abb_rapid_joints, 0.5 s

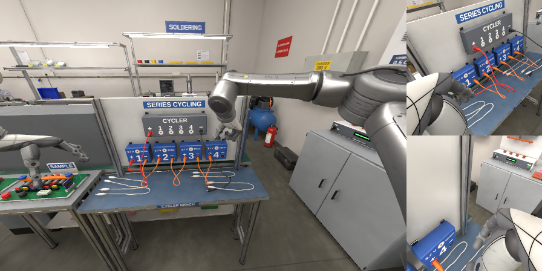R joints 109 54 -87 92 -98 91 -41, 669 -130 1065, 33 31 -89, 32 -92 -20, 11, tips 17 31 122, 18 70 124, 7 47 80, -11 43 71. L joints 33 109 -19 118 125 -53 13, 513 400 1059, -12 -32 -94, -94 34 1, 104, tips 9 10 133, 25 -112 135, 6 -113 135, -11 -113 131. Torso joints 610. Base. Camera 146 -6 1340, 90 -7 -44, -8 -100 0
T_ROB_R: MoveAbsJ [109.1,53.9,-86.7,91.5,-98.1,90.8,-40.6], vmax, fine, tool0;
T_ROB_R: g_MoveTo 10.7;
T_ROB_R: Set_thumb [16.6,31.4,121.9];
T_ROB_R: Set_index [18.2,69.6,123.8];
T_ROB_R: Set_middle [7.2,47.1,79.8];
T_ROB_R: Set_ring [-10.8,43.4,71.0];
T_ROB_L: MoveAbsJ [32.7,109.5,-19.2,118.0,125.4,-53.0,12.7], vmax, fine, tool0;
T_ROB_L: g_MoveTo 103.7;
T_ROB_L: Set_thumb [8.8,10.0,133.1];
T_ROB_L: Set_index [24.9,-112.4,134.9];
T_ROB_L: Set_middle [6.5,-112.6,135.3];
T_ROB_L: Set_ring [-11.3,-113.3,131.3];
Set_torso [610.3];
Set_base [0.0,0.0,0.0];

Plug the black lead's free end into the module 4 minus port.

T_ROB_R: MoveAbsJ [102.9,63.0,-90.9,102.4,-106.8,77.3,-56.8], vmax, fine, tool0;
T_ROB_R: g_MoveTo 10.3;
T_ROB_R: Set_thumb [16.3,31.2,121.9];
T_ROB_R: Set_index [18.4,69.7,123.7];
T_ROB_R: Set_middle [7.2,47.1,80.0];
T_ROB_R: Set_ring [-11.3,43.7,70.5];
T_ROB_L: MoveAbsJ [32.8,109.5,-19.1,117.9,125.4,-53.2,12.7], vmax, fine, tool0;
Set_torso [609.0];
Set_base [0.1,0.0,0.0];
